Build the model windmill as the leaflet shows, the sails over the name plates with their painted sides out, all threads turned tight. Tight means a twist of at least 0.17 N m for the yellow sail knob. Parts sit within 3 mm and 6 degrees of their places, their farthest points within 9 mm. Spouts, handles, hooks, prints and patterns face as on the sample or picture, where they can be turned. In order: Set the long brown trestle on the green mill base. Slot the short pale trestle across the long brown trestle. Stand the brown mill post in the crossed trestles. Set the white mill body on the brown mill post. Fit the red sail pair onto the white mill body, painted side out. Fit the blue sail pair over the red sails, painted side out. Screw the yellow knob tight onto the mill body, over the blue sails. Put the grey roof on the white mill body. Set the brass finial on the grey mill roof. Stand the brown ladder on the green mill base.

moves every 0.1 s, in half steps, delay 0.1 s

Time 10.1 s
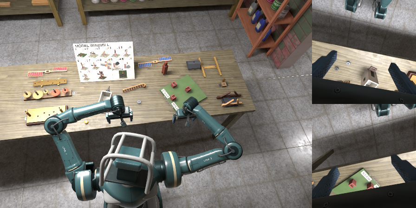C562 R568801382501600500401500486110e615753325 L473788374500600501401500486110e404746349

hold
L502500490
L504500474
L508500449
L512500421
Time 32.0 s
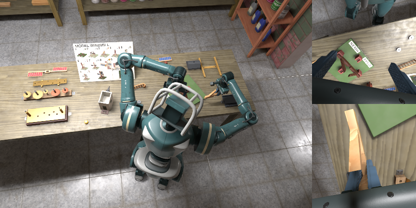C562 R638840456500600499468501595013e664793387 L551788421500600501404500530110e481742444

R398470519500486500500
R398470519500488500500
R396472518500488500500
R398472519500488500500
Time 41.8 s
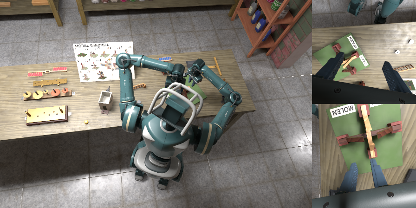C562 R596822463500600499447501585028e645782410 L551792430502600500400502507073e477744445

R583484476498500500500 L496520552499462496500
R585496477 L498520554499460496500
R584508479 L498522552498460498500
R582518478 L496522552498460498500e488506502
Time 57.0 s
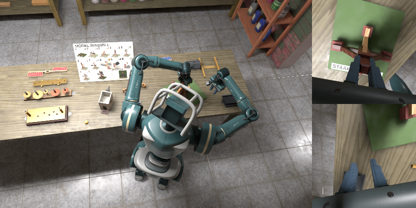C562 R631828452500600499447501585028e664786388 L578826465515598510554500416017e499751449

hold
hold
L500498500
L500496500
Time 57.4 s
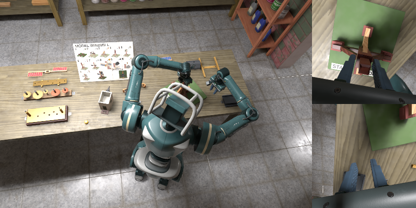C562 R631829453500600498447502585028e664786388 L578827465515598510554500416036e499751449

L498488500
L496476497
L495458495
L493442495
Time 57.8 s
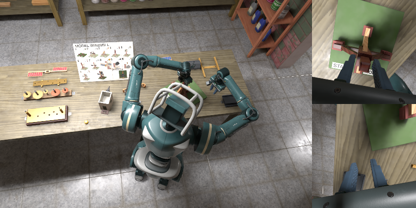C562 R631829453500600498447502585028e664786388 L577823465515598510554500416036e497748448

L493446495
L494462497
L496482497
R500500500
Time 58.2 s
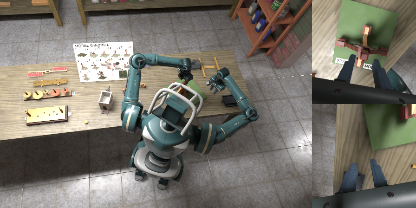C562 R631829453500600498447502585028e664786388 L576813464515598510554500416036e495745446

hold
hold
R496500485 L488498498499502496540
R489500466 L473494494496504489540
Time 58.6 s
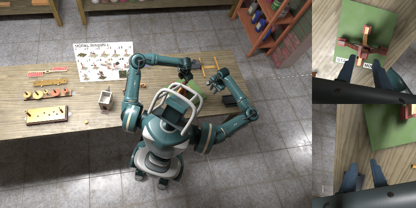C562 R631829452500600498447502585028e664786388 L575813463515598510554500416036e495745446

R482500436 L448488486491506482540
R476500417 L426488478485506477540
R480500422 L411490474482504473540e361526493
R484500445 L405496473480498475540
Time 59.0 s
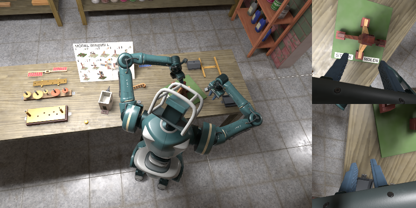C562 R626828437501600499447501585028e669787378 L560811459531595500549484415073e470749447

R490500470 L399504474477492476500
L396512476477488480500
R500500500 L398516478478486484500
L398522480480482487500
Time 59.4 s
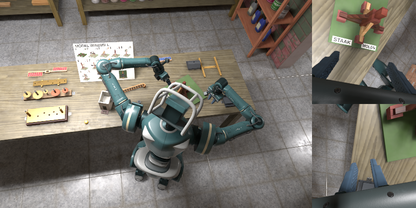C562 R625828433501600499447501585028e670787376 L539812455546588489552463423104e442761439

L397526484485478490500
L395528486487474492500
L397526486490474496500
L395528486494474499500
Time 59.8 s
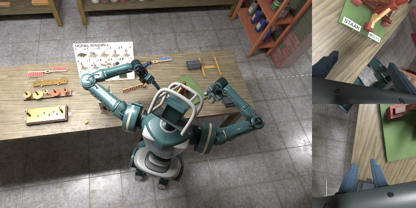C562 R625828433500600499447501585028e670787376 L516818451554583490561452437104e421777421

L395526486497472504500
L393522487499472506500
L391518487502474512500e475586401
L389516485505476517500
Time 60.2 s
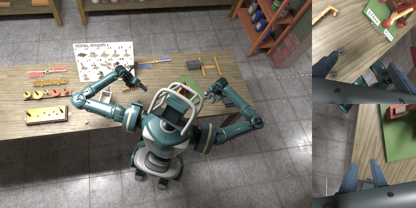C562 R625828433500600499447501585028e670787376 L494823448552585500574455451104e412795399

L389512485505476521500
L387512484502476527500
L389512485501478531500
L393516485499480532500
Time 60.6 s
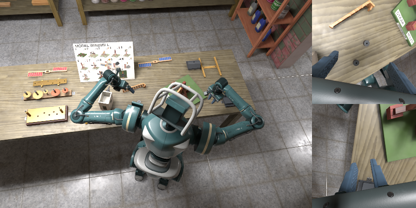C562 R625829433500600498447502585028e670787376 L470826444536593510588469464104e412807383

L395520486495482534500e499488457
L397526486491482535500e494462459
L403534485485482534500e492446462
L409536486483484530500e493442467
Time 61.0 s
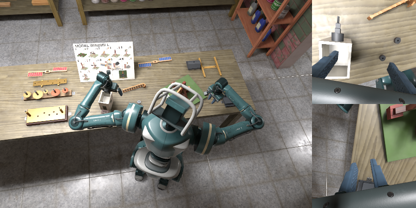C562 R625828433500600499447501585028e670787376 L449831441512599507597490478104e411801374

L429532489486488522500e497452481
L453524493492492515500e499472492
L476512496495496509500
hold
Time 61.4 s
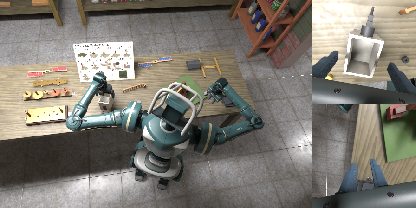C562 R625829433501600498447502585028e670787376 L438836439500600500599500484104e411794371

hold
L502500500
L502502500
L502508500
L500518500
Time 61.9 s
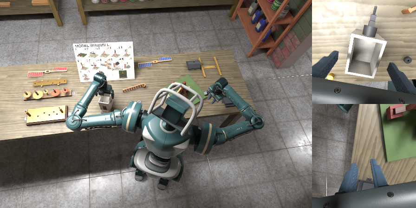C562 R625828433501600499447502585028e670787376 L438837439499600500599501484104e411794371

L500534500502500500500
L500546500
L500548500
L500540500
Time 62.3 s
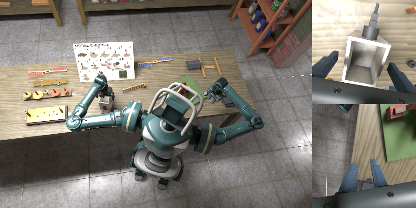C562 R625828433501600499447502585028e670787376 L438846439499600501599501484104e411793370

L500528500
L500514500e500506498
L500506502
hold
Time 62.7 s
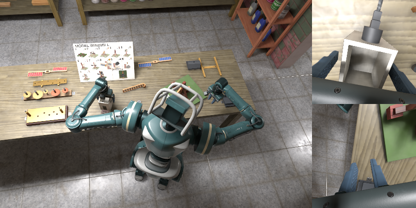C562 R625829433501600499447502585028e670787376 L438850439499600501599501484104e411793370

L500500500
L500500498500500500460
L500500500500500500460
L500500500500500500460
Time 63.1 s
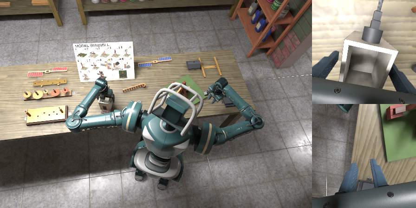C562 R625829433501600499447502585028e670787376 L438850439499600501599501484098e411794369

L500500500500500500460
L500500500500500500460
L500500500500500500460
L500500500500500500490
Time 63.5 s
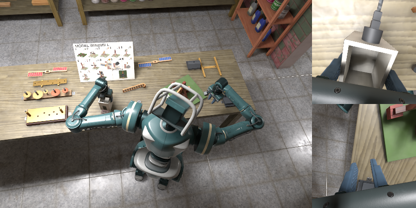C562 R625829433501600499447502585028e670787376 L438850439499600501599501484072e411794370

L500500500500500500490
L500500500500500500490
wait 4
L500490500
L500480500
L502466500500504500500
L506458501498508500500
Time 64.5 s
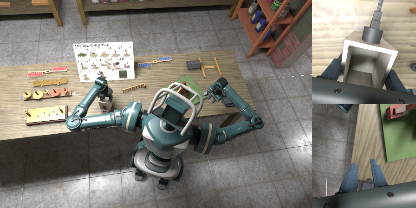C562 R625829433501600499447502585028e670787376 L438846439499600501599501483072e411794370

L510458502498516500500
L516464502498524500500
L523474506498530500500e496502524
L531482507498534498500e496504526
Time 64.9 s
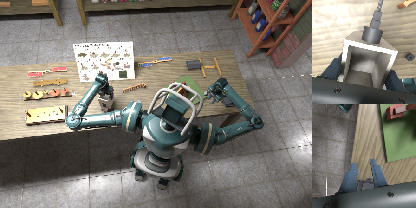C562 R625828433501600499447502585028e670787376 L441839440499600499596500470072e410793372

L535486508498538498500e497500532
Re500492498 L539484510500538498500
L545482511500538500500
L547480513500538500500
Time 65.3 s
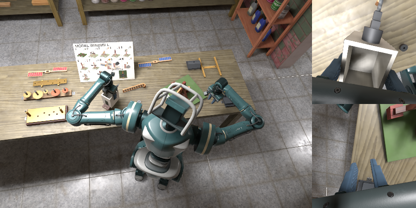C562 R625828433501600498447502585028e670787376 L448835442500600499584499446072e410793378

L548482514498538498500
L550480514498538498500
L552480514500540498500
L554480515500538498500
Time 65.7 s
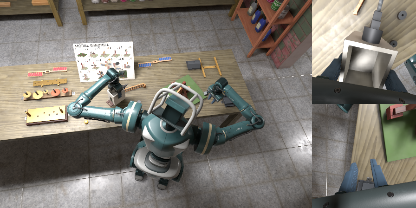C562 R625828433501600499447502585028e670786376 L460831445500600498562498422072e410790393

L556478515500538500500
L556476517500538500500
L556478517500538498500
L558478515500538498500
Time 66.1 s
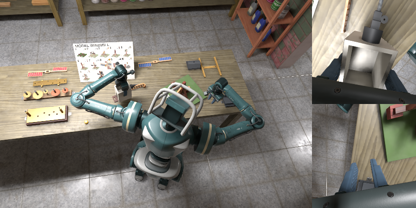C562 R625829433501600499447502585028e670786376 L473827448500600497537497407072e414787407

L558476515500538498500
L558476515500538498500
L558476515502538498500e533476560
L560476515502538500500
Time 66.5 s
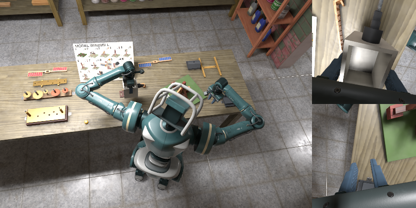C562 R625828433501600499447502585028e670786376 L485822452501600498510498400072e420784421

L560476515500538500500
L560478515500538498500
L559476513500538498500
L559476511502538498500
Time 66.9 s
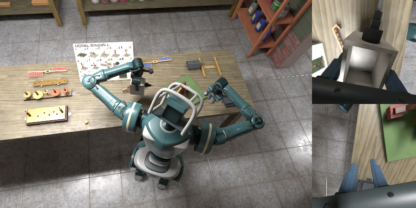C562 R625829433501600499447502585028e670786376 L498817455500600498481498402072e429779433

L559476513502538500500
L559476513500540500500
L559474511500540500500e552476541
L557476509502538498500e551476534
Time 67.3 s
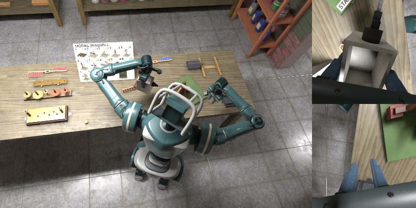C562 R625829433501600498447502585028e670786376 L511812457499600498454498411072e441775443

L555476509502538498500
L555476511500538500500
L555478509500538500500
L553478508500538498500
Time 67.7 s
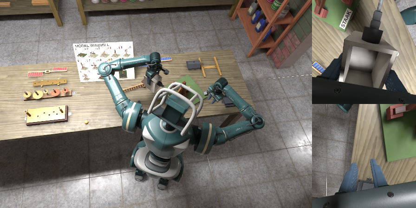C562 R625829433501600499447502585028e670786376 L521807459499600499433498426072e449772448

L552478506502538498500e550478518
L552478506502538500500e551466512
L552478506500538500500e549468510
L550478506500538500500e549482512
